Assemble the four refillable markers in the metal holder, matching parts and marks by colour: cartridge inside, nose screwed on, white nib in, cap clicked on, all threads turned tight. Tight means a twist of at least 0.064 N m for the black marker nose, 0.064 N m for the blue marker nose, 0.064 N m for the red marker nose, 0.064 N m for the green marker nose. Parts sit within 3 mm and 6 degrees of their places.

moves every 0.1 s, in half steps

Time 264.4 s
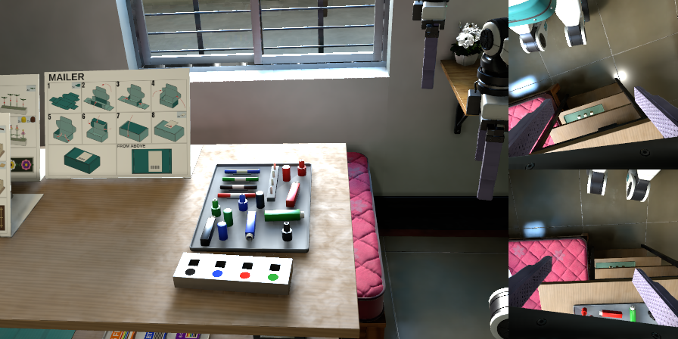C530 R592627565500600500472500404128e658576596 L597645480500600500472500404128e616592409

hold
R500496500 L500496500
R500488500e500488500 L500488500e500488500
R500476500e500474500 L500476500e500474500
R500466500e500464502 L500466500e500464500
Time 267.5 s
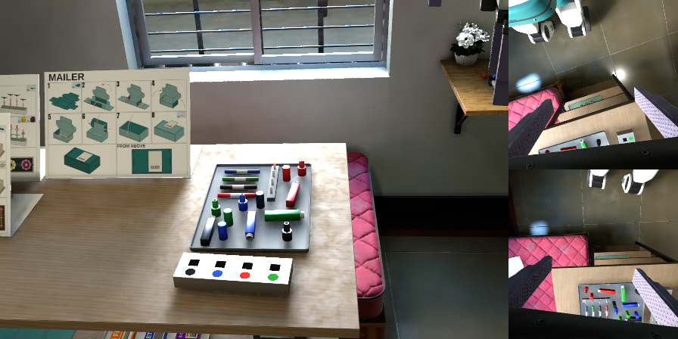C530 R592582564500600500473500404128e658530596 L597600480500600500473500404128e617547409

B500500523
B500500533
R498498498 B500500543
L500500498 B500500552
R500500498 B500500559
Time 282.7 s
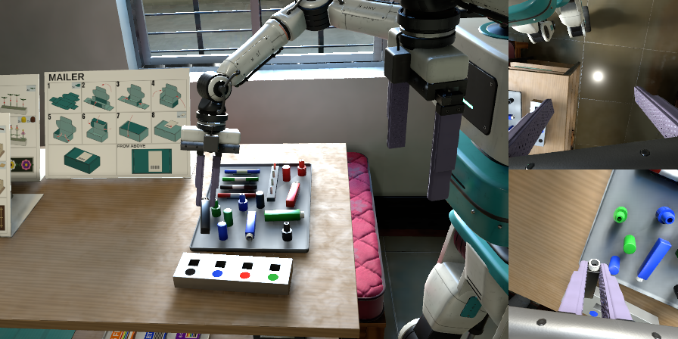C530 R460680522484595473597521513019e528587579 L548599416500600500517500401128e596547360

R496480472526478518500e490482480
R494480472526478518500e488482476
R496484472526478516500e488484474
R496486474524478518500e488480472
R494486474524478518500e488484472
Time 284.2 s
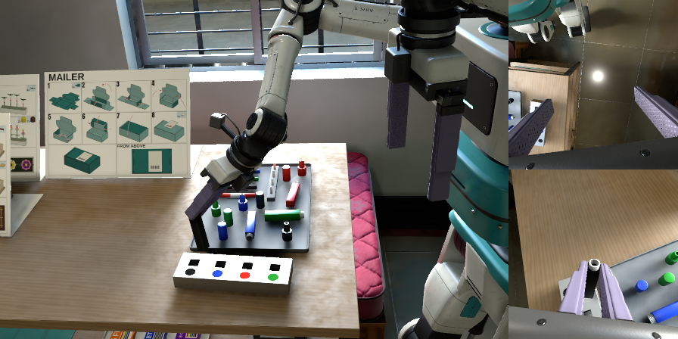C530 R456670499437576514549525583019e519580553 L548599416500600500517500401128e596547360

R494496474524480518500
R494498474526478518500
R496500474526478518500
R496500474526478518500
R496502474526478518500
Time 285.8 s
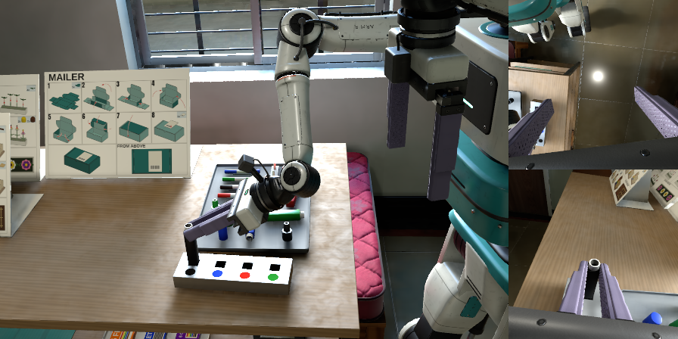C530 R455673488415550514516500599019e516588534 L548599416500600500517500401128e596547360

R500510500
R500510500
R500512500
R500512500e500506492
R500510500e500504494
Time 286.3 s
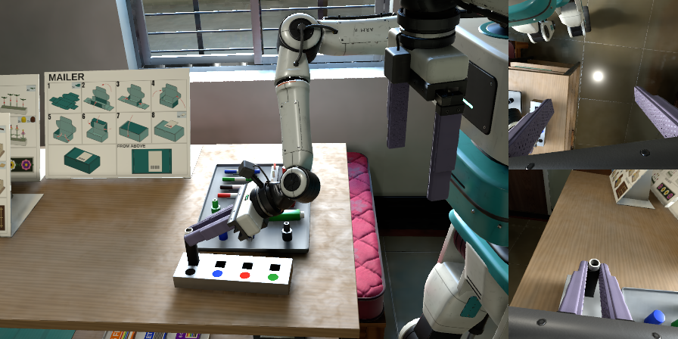C530 R455677488415550514516499599019e516590532 L548599416500600500517500401128e596547360

R500508500e500504496
R500510500e500506496
R500512500
R500510500
R500508500
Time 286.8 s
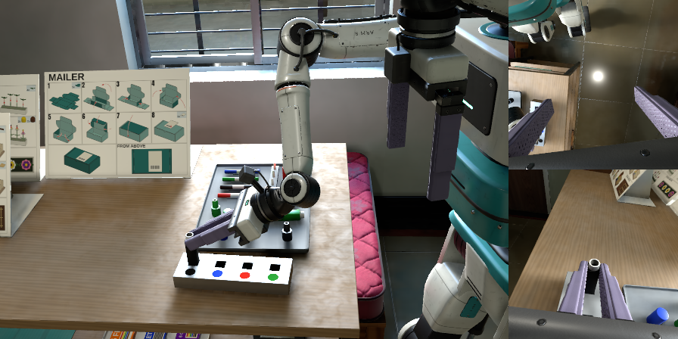C530 R455679488415550514516499599019e516592531 L548599416500600500517500401128e596547360

hold
R500502500
hold
hold
R500500500500500500513
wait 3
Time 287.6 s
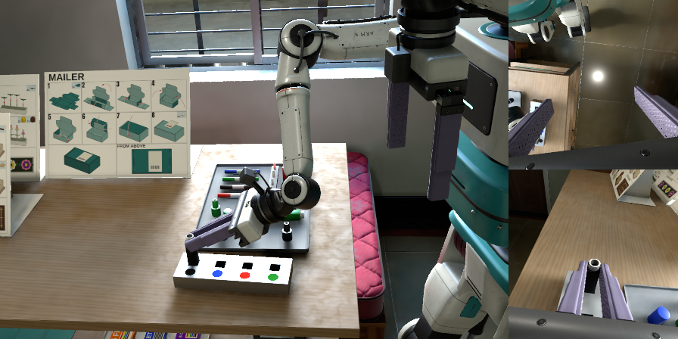C530 R455680488415550514516499599030e516593531 L548599416500600500517500401128e596547360

hold
hold
R502484502500500498500
R502456504502498496500
R506448508508492490500
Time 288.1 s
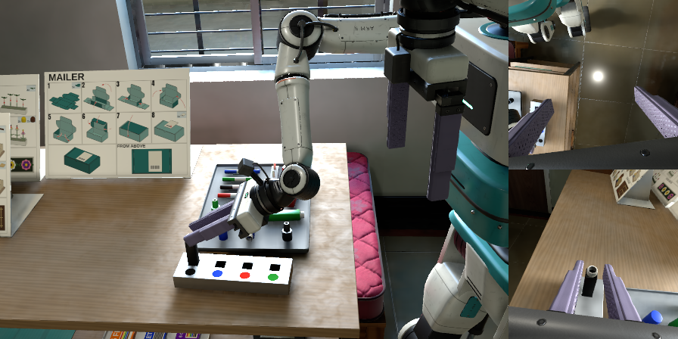C530 R455674489416552514514497599032e516589533 L548599416500600500517500401128e596547360

R514462512514486480500e505452542
R516478516518482476500e505468550
R516488518520480476500e505482550
R516492518520480474503e507484546
R518494516518480474500e507492544
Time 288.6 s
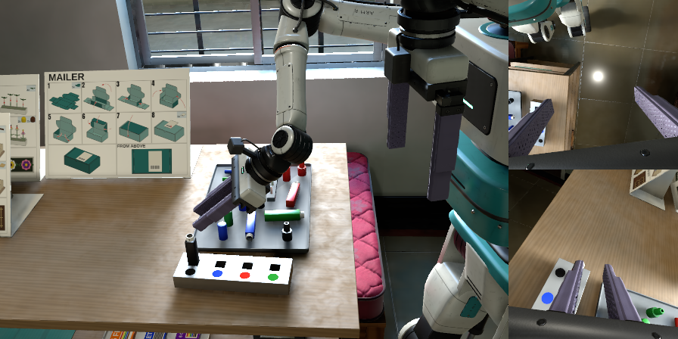C530 R459669493427568510494479597032e518580546 L548600416500600500517500401128e596547360

R516494516518480476500e507494538
R516498518520480474500
R516500518520480474500
R516498516518482476500
R518500518518482476500
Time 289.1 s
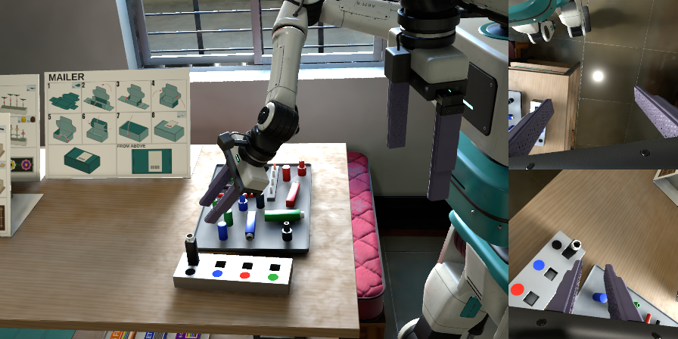C530 R464668498442581512470465589035e520576552 L548599416500600500517500401128e596547360

R518500518520480474500
R516504518520480474500
R516504516520480474500
R518504516520480474500
R518504516518480476500
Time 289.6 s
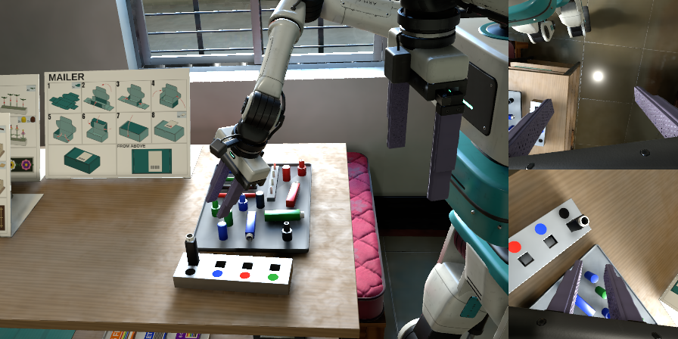C530 R469669503460590519445460573035e520574552 L548599416500600500517500401128e596547360

R518504516518482476500
R518506518520482474500
R516508518520480474500
R516508518520480476500
R516508516518480476500
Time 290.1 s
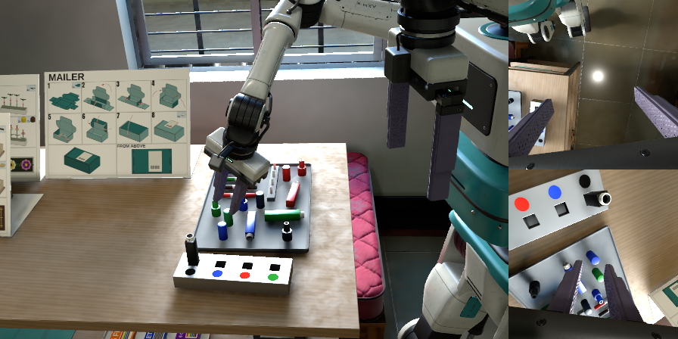C530 R473671508477592530424464553035e519575548 L548599416500600500517500401128e596547360

R518510516518480474500
R518512518520480474500
R516512518520482476500
R516514516520482476500
R516514518520480476500
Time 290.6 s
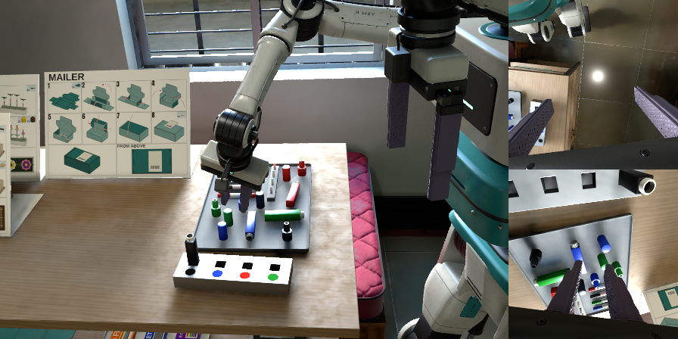C530 R478674512492589545408476532035e517580541 L548599416500600500517500401128e596547360

R518518518518480476500
R516520516518480476500e492540476
R518526518520480476500
R518532518520480476500
R514538514518484478500
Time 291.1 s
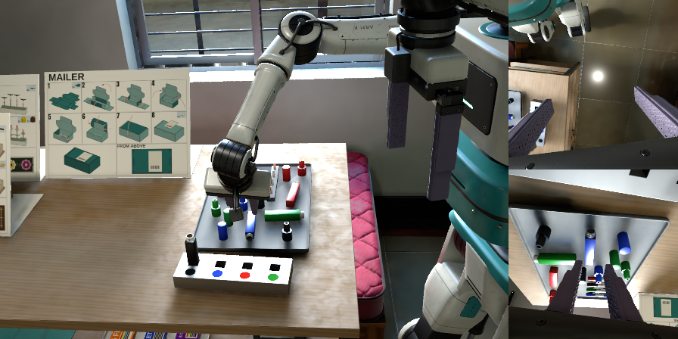C530 R483681517502580560401494511035e516590533 L548599416500600500517500401128e596547360

R510546510512488484500
R508538506506492490500
R502518504
R500504502
R500500500500500502500
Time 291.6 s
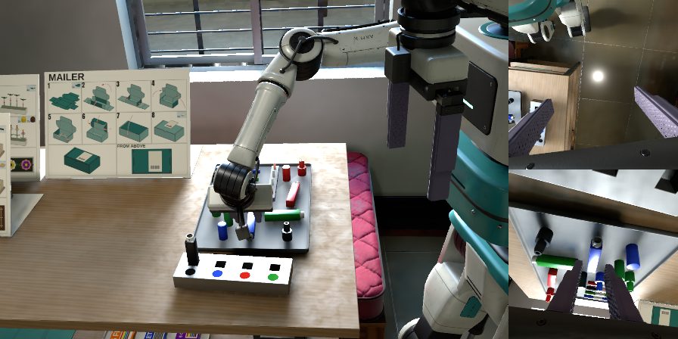C530 R484688519504577564400500506035e516597529 L548599416500600500517500401128e596547360

hold
hold
R498516500
R498534500502500500500
R500538500
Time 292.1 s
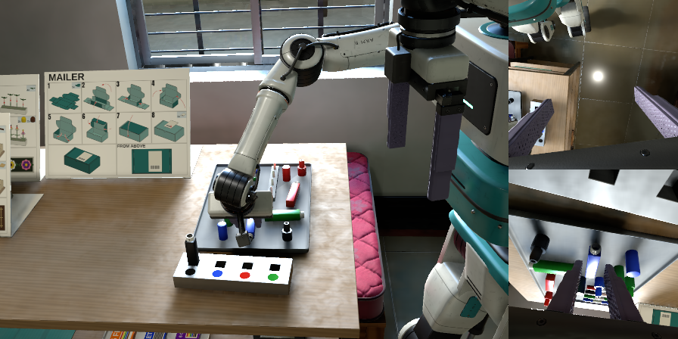C530 R484692519504576565400500506035e517599528 L548599416500600500517500401128e596547360

R500534498
R500526500e502528500
R500518500e502524506
R500510500e502512506
hold
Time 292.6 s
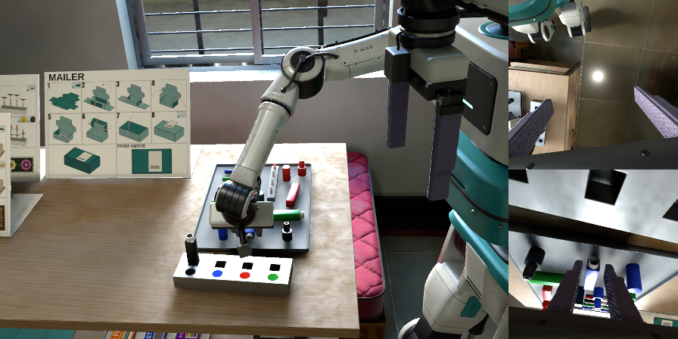C530 R484698518504576565400500506035e517606527 L548599416500600500517500401128e596547360

hold
R500500500500500500465
hold
hold
hold
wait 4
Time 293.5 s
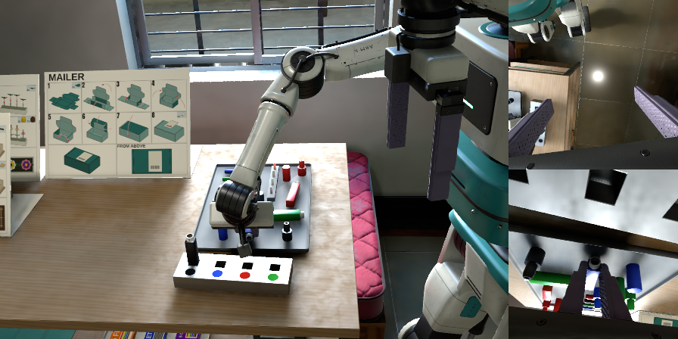C530 R484698518504576565400500506019e517606527 L548599416500600500517500401128e596547360

R500468498498502502500
R498440496496506506500
R494438490490514514500
R492450484484520520500
R490462480482522522500
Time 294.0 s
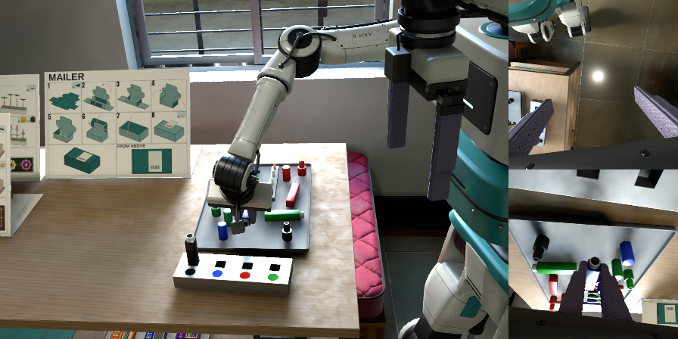C530 R483685516501581558402490515019e516595534 L548599416500600500517500401128e596547360

R492472480482522522500
R492476480482522522500
R490480482482522524500
R490482482482522524500
R492484480482522522500
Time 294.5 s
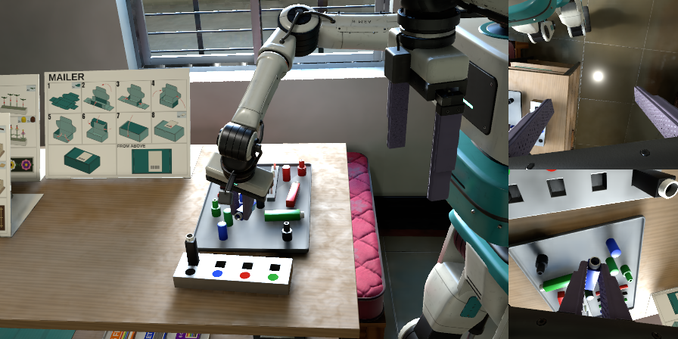C530 R480679511493590543411474539019e516588543 L548599416500600500517500401128e596547360

R492486480482522522500
R490486480482522524500
R490486480482522524500
R492488482482520522500
R492490482482520522500
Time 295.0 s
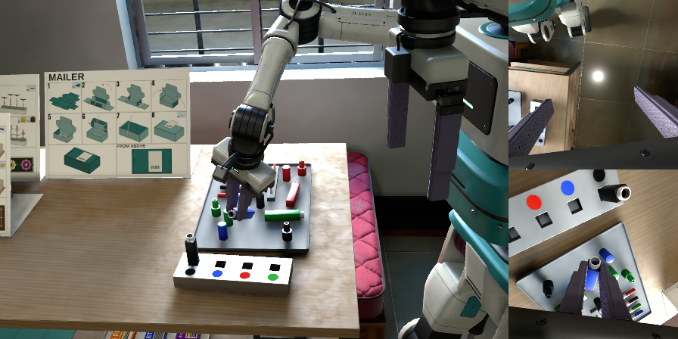C530 R478675505480593530429466561019e518584550 L548599416500600500517500401128e596547360

R490492480482522522500
R490492480482522524500
R492492480482522524500
R492492482482522524500
R490492482482522522500
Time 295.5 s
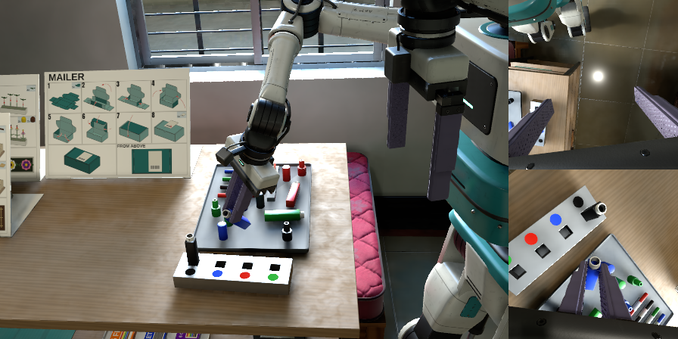C530 R476673500465592519452465580019e519583555 L548599416500600500517500401128e596547360

R490494480482522522500e502494504
R492496480482522524500
R492494480482522524500
R492496482482522524500
R490498482482522524500
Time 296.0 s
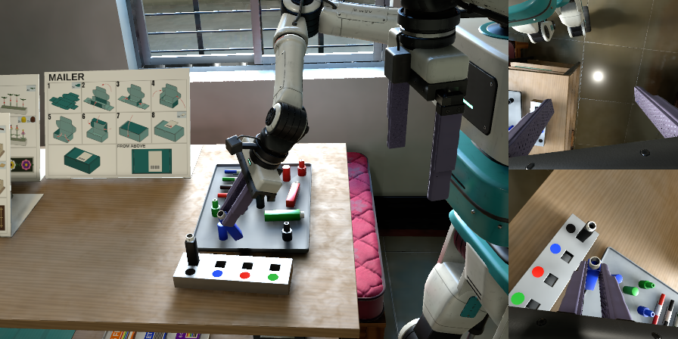C530 R473671494448585512477473594019e519584555 L548599416500600500517500401128e596547360

R490498482484520524500
R492498480482520524500
R492500480482522524500
R492502480482522522500
R490504480482522522500
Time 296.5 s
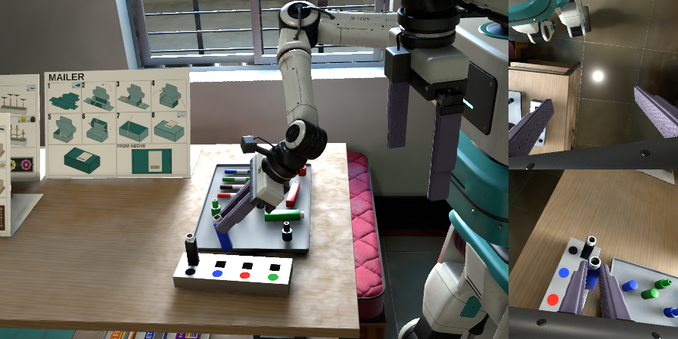C530 R471671489433573510502488599019e517590550 L548599416500600500517500401128e596547360

R490510482482522524500
R492516484484518522500
R496512490492510512500
R500504498498504504500
hold
